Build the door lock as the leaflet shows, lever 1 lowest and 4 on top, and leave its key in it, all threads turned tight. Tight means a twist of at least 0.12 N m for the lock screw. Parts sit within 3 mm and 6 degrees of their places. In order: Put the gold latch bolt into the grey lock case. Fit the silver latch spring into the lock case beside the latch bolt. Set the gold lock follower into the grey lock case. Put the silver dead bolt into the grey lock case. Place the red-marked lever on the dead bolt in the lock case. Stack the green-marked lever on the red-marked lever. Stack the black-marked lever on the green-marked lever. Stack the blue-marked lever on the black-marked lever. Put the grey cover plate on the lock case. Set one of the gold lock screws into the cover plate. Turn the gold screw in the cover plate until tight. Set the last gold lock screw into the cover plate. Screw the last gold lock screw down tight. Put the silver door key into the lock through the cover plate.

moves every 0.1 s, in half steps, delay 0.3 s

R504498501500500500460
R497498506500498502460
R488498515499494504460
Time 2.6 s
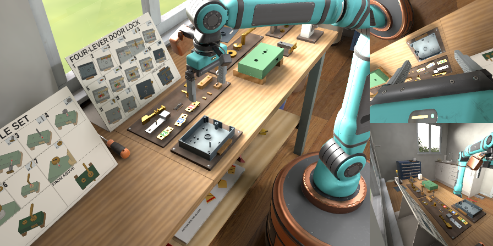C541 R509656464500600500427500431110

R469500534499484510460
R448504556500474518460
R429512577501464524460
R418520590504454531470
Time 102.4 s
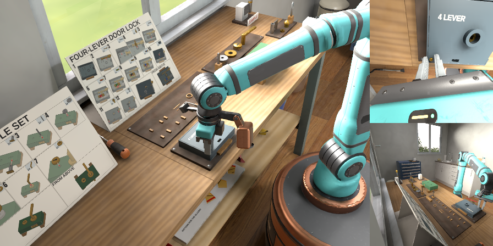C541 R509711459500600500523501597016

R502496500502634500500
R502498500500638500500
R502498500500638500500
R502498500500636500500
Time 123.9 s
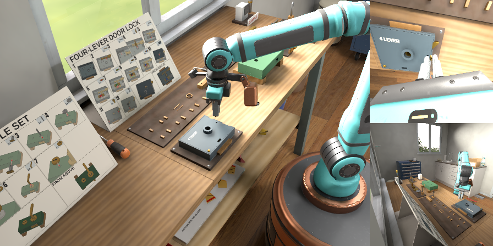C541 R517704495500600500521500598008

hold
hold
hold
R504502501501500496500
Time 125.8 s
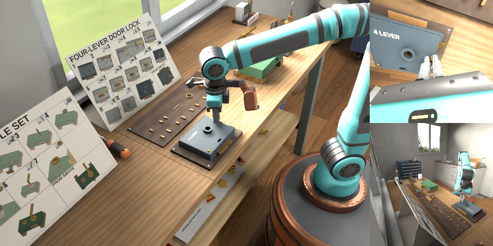C541 R517710494504600500515499599008

hold
R502502498
R502506498
R502508498
R504508501
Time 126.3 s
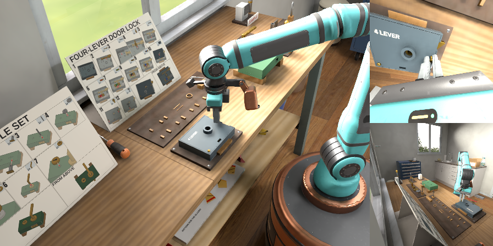C541 R517709494504600501515499599008

R504504501498500500500
hold
hold
hold
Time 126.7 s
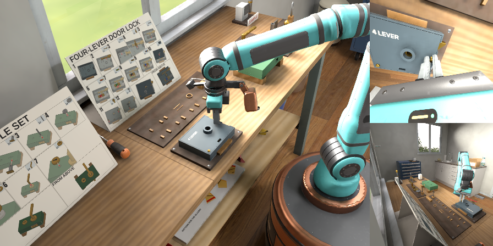C541 R517711494504600501515499599008

R502496500502546500500
R502498500504592501500
R502498500506630501500
R502498500506638501500
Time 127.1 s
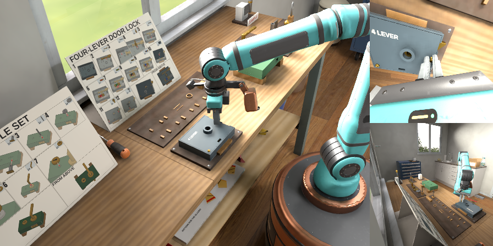C541 R517711494504600500516500599008

R502496500506640501500
R502496500506640501500
R504498501506640501500
R504498501506640501500
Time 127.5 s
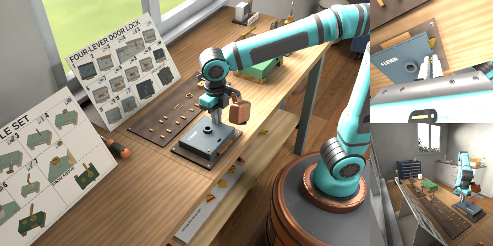C541 R517711493504600500577497564008

R504498501506640501500
R504498501506640499500
R504498501506640499500
R504498501506640499500
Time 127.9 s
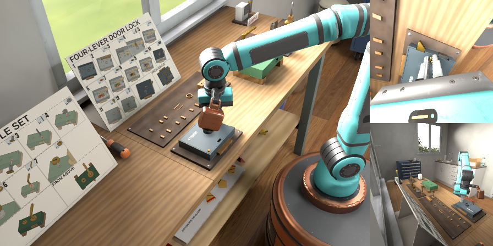C541 R517711493504600500599496487008

R504498501508640501500
R504498501508640501500
R506498501508640501500
R504498501506640499500
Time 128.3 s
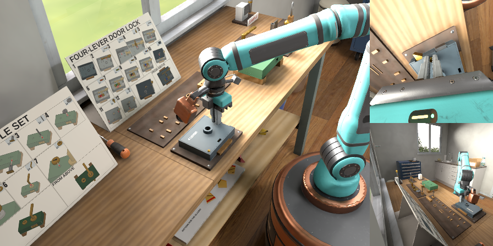C541 R517711493505600499557497418008

R504498501506640499500
R504498501506640499500
R504498501506640501500
R504496501508640501500
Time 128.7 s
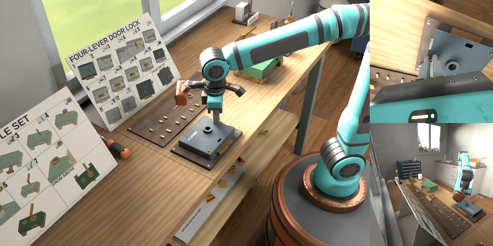C541 R517711494504600500479501402008

R504496501506640499500
R504496501506640499500
R504498501506640499500
R504498501506640499500
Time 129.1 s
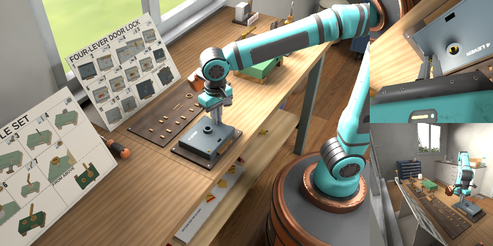C541 R517711494504600500414503449008

R504498499506640499500
R504498499506640499500
R504498499506640499500
R504498501504632499500
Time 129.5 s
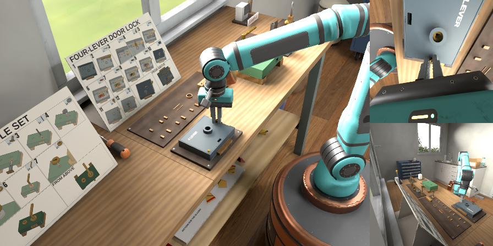C541 R517711494504600500404503529008

R504498501502594498500
hold
hold
R502498500500502500500
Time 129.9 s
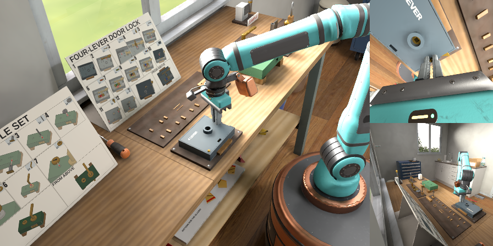C541 R517711494504600500455501589008

hold
hold
R502496500499454504510
R500494500497410510508
R500494500497374510500
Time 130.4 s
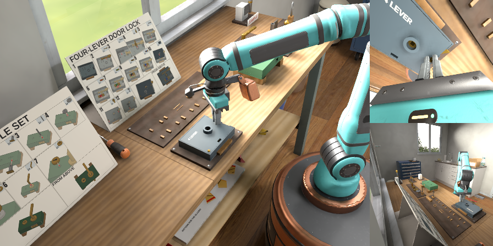C541 R517711494504600500467502594008

R500494500497364506500
R502496498500362502500
R502498498500362502500
R504498499500364502500
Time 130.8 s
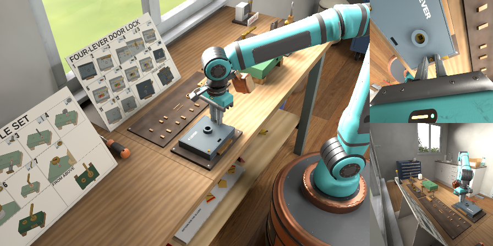C541 R517711494500600499426501567018

R504498501500364502500
R502498500500362502500
R502498500500362502500
R502498500500362502500
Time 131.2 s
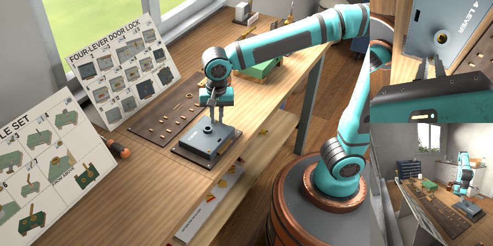C541 R517711494500600499400500492016

R502496500500364502500
R502496500500364502500
R502496500500364502500
R504498501500362502500
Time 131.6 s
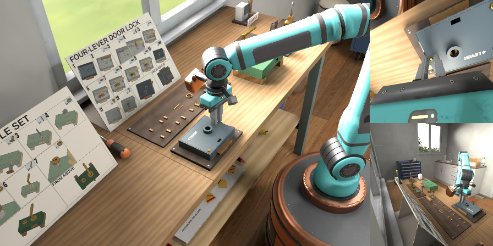C541 R517711494500600499437500422016

R504498501500362502500
R502498500500362500500
R502498500500364500500
R502498500500364500500
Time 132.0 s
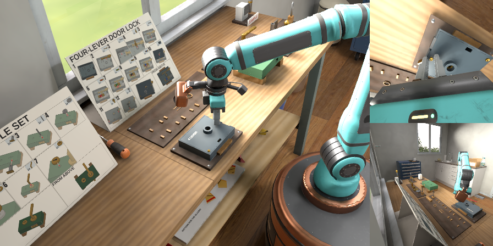C541 R517711494500600500513500401016

R502498500500364502500
R502496500500362502500
R502498500500362500500
R502498500500362500500
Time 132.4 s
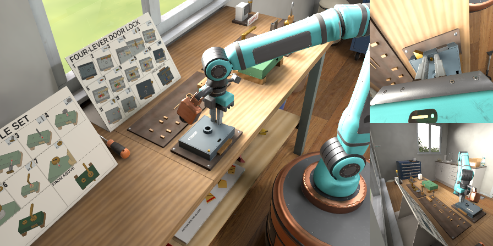C541 R517711494500600500580500441016

R502498500500364500500
R502496498500364500500
R504496499500364500500
R504498499500362500500
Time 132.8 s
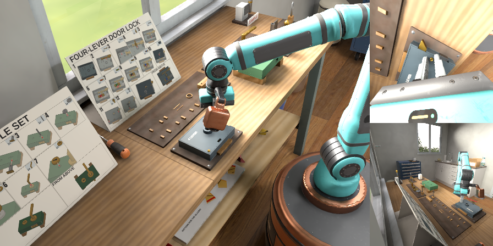C541 R517711494500600500598501518016

R502498500500362500500
R502498500502404500484
R502498500502488500500
R502498500500572500500
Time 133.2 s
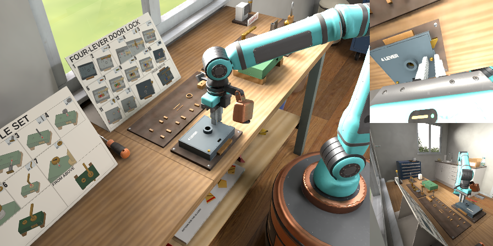C541 R517711494500600499555501583016

R502498500500622500500
R502498500500636500500
R502498500500638500500
R502498500498638500500
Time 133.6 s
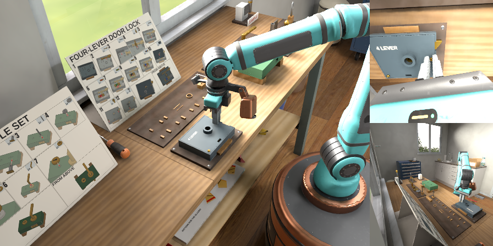C541 R517711494500600500551500586008

R502498498498638502500
R502498498500638502500
R502498498500636502500
R502498498500636500500
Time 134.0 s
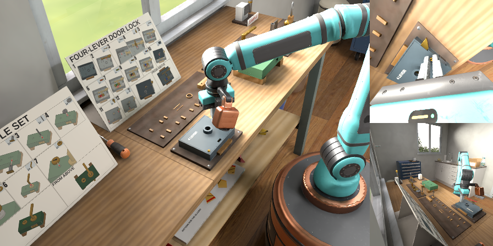C541 R517711494500600500598500522008

R502498500500636500500
R502498500500638500500
R502498500500638502500
R502498500502638502500
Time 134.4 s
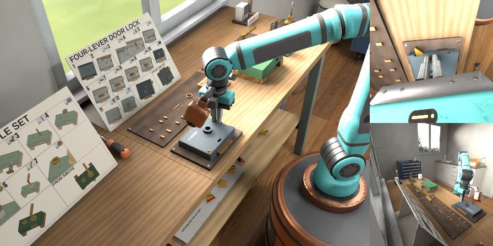C541 R517711494500600500584500445008

R502498500502638500500
R502498500502636500500
R502498500500636500500
R502498500500636500500
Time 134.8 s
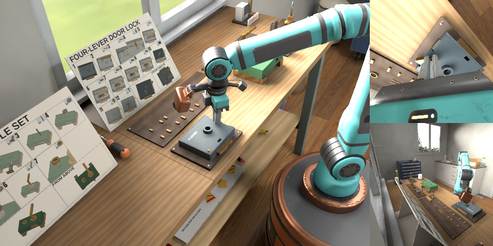C541 R517711494500600499518499402008

R502498500500638500500
R502498500502638500500
R502498500502638498500
R502498500500638498500
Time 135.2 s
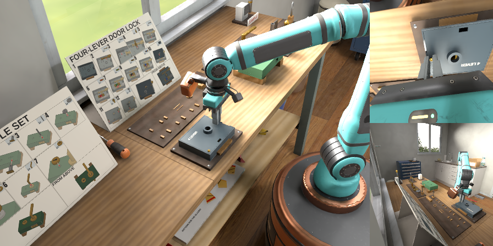C541 R517711494500600499441499419008

R502498500500638498500
R502498500500636500500
R502498500500636500500
R502498500500636500500
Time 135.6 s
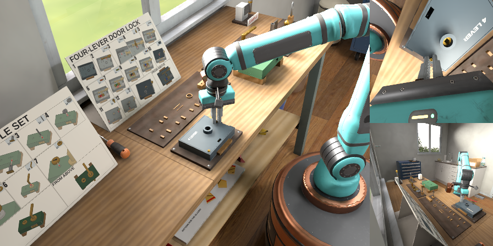C541 R517711494500600499401500487008

R502498500500638500500
R502498500500636498500
R502498500500602500500
R502498500498558500500
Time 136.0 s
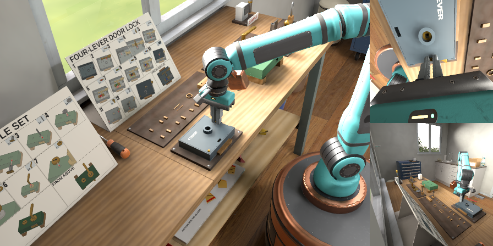C541 R517711494499600500422500562008

hold
hold
hold
R502498500500454500510
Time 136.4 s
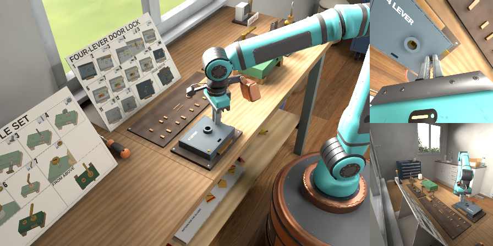C541 R517711494500600500466500594008

R502498500500408500508
R502498500500370500500
R504496501500360502500
R504496501500358502500
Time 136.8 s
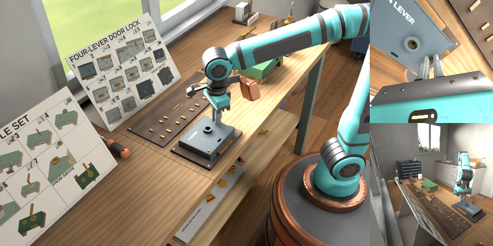C541 R517711494500600499456501590018

R504496501500358502500
R502498498502360502500
R502498498502360502500
R502498498500360502500
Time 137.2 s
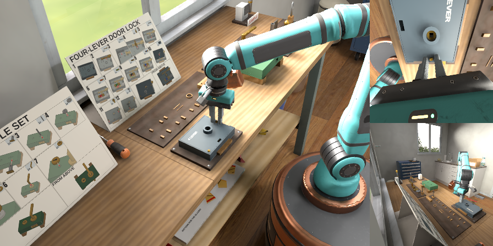C541 R517711494500600499405501530016

R502496500500360502500
R502498500500360502500
R502498500500360502500
R504498501500360502500
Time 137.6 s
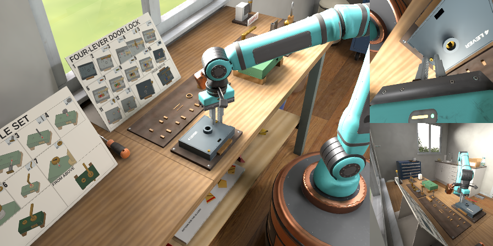C541 R517711494500600499413500450016

R504496501500360502500
R504496501500360502500
R502496500500360502500
R502498500500360500500
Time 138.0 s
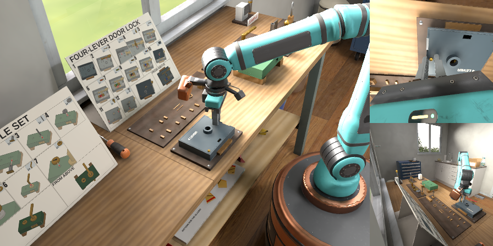C541 R517711494500600500478500402016

R502498500500360500500
R502498500500360500500
R502498500500360500500
R502498500500360500500
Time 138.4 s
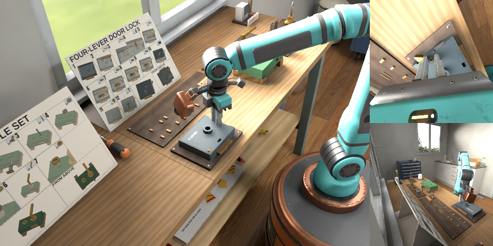C541 R517711494500600500557500418016

R502498500498360500500
R502498498498360500500
R502498500498360500500
R502498500500360502500
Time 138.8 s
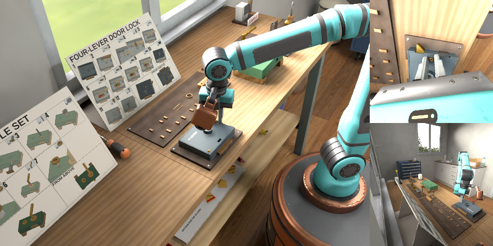C541 R517711494500600500599500486016

R502496500500360502500
R504496501500360502500
R504496501502374500484
R502498500502450500500
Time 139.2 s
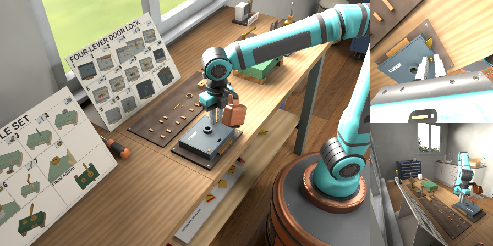C541 R517711494500600499577501564016

R502498500500538498500
R502498500500608498500
R502498500500634500500
R502498500500638500500
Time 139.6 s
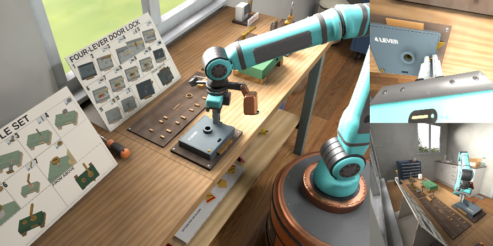C541 R517711494500600499530501595008

R502498500500638500500
R502498500500638500500
R502498500500638500500
R502498500500636502500
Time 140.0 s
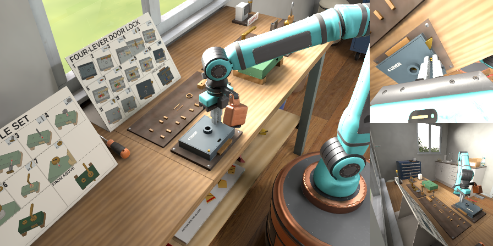C541 R517711494500600500587500549008

R502498500500636502500
R502498500502636500500
R502498500502638500500
R502498500502638500500
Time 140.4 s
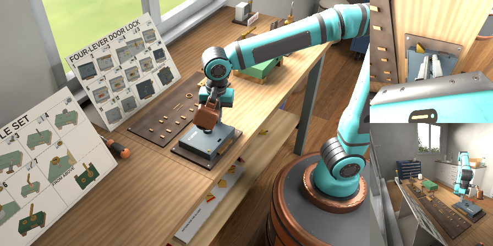C541 R517711494500600499596499471008

R502498500500638500500
R502498500500638500500
R502498500500638500500
R502498500502636500500
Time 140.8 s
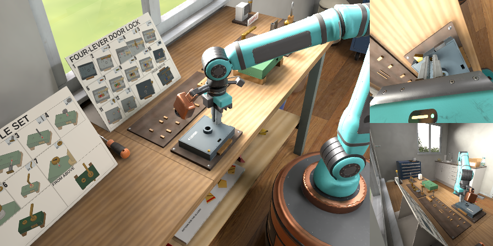C541 R517711494500600499545499411008

R502498500502636500500
R502498500502636498500
R502498500500638498500
R502498500500638498500
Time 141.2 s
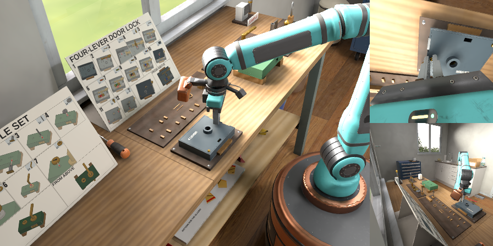C541 R517711494500600499466499406008

R502498500500638500500
R502498500502638498500
R502498500500636498500
R502498500500636498500
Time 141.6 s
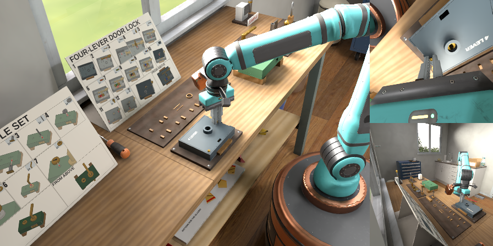C541 R517711494500600499405499469008

R502498500500636500500
R502498500500638498500
R502498500500638498500
R502498500500618498500
